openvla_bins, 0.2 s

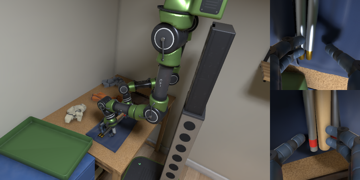R -92 191 1387, -31 74 60, -82 -53 24, 35, tips 0 -26 145, 12 26 146, -12 26 146. L -190 287 1217, -30 75 59, 82 52 -25, 35, tips 0 27 145, 12 -25 146, -12 -26 146. Base. Camera 939, 13 -84 -52

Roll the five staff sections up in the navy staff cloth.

129 129 128 132 125 134 70 128 128 128 128 128 129 128 128 129 128 128 128 128 128 128 71 128 128 128 128 128 128 128 128 128 128 128 128
